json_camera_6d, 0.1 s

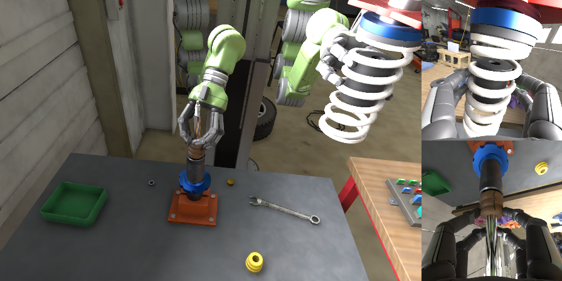R -40 4 644, -31 95 5, 91 31 -27, 34, tips 19 -25 146, 18 25 146, -18 7 141, -18 -8 141. L 262 -107 433, -8 65 -75, -97 -24 -10, 56, tips 17 37 145, 18 -35 146, -18 -51 147, -18 39 145. Base. Camera 726, 6 -75 -65
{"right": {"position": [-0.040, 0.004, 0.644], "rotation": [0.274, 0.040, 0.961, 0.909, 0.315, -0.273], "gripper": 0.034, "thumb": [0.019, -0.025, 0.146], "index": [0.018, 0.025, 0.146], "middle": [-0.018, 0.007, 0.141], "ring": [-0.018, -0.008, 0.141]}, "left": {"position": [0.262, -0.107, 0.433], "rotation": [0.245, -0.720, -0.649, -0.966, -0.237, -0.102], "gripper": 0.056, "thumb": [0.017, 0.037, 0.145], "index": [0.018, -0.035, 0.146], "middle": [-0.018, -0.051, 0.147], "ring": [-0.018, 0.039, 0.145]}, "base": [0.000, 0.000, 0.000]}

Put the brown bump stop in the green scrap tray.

{"right": {"position": [-0.038, -0.018, 0.627], "rotation": [0.275, 0.042, 0.961, 0.909, 0.313, -0.274], "gripper": 0.020, "thumb": [0.019, -0.010, 0.141], "index": [0.018, 0.004, 0.139], "middle": [-0.018, 0.006, 0.141], "ring": [-0.018, -0.006, 0.140]}, "left": {"position": [0.262, -0.111, 0.431], "rotation": [0.242, -0.724, -0.646, -0.967, -0.235, -0.099], "gripper": 0.041, "thumb": [0.018, 0.005, 0.135], "index": [0.018, 0.017, 0.120], "middle": [-0.018, 0.013, 0.124], "ring": [-0.018, -0.018, 0.119]}, "base": [0.000, 0.000, 0.000]}
